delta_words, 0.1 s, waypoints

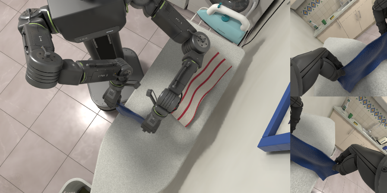R -133 1028 246, 6 100 -6, -58 -2 -82, 1, tips 14 28 104, 18 42 105, 4 40 105, -11 39 102, -23 40 92. L -2 1029 156, -8 100 4, 58 2 82, 2, tips 13 -23 104, 17 -37 104, 5 -39 101, -11 -39 102, -24 -40 91. Camera 2003, -1 96 26, 100 1 0

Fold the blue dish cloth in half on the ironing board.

R left 32 down 38 near 46 tipaway 0 close 1t506543471i495473483m501487492r500500500l500501500 L left 31 down 38 near 47 tipaway 0 close 2t506458475i497522485m499505497r500501499l500500500
